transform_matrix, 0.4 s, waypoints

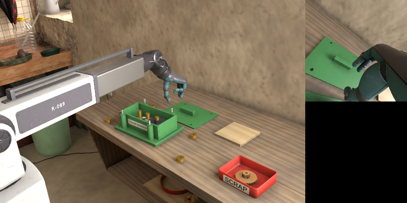R 863 -7 125, 0 0 -100, 95 -32 0, 47, tips 15 15 122, 24 79 123, 6 75 123, -9 31 79, -18 32 70. Base. Camera -258 -791 743, 70 57 -42, 60 -79 -7
matrix: 0.318 0.948 0.002 0.863 0.948 -0.318 -0.001 -0.007 -0.001 0.002 -1.000 0.125; gripper: 0.047; thumb: 0.015 0.015 0.122; index: 0.024 0.079 0.123; middle: 0.006 0.075 0.123; ring: -0.009 0.031 0.079; little: -0.018 0.032 0.070
base: 0.000 0.000 0.000

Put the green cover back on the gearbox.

matrix: 0.246 0.969 0.006 0.927 0.969 -0.246 0.001 -0.013 0.002 0.005 -1.000 0.111; gripper: 0.041; thumb: 0.015 0.018 0.122; index: 0.024 0.071 0.123; middle: 0.006 0.071 0.122; ring: -0.009 0.031 0.078
